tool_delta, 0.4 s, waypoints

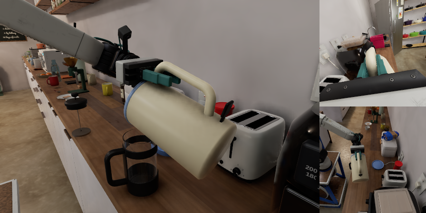R 22 89 420, 73 11 -67, -67 0 -74, 20. Camera 436, -1 34 94, 100 2 0

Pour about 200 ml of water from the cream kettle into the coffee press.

R508501491499510500481
